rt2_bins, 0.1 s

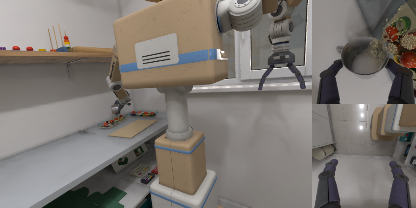R 248 -381 262, 0 0 -100, 0 100 0, 126, tips 0 -74 146, 0 74 147. L 332 814 108, 20 87 -46, -40 -35 -85, 81, tips 0 52 146, 0 -46 147. Base. Camera -646 -362 381, 79 58 -18, 57 -81 -12

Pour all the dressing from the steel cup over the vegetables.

0 128 128 128 128 128 128 0 128 128 128 128 128 128 126 127 128 130 136 124 121 128 128 128 128 128 128 128 128 128
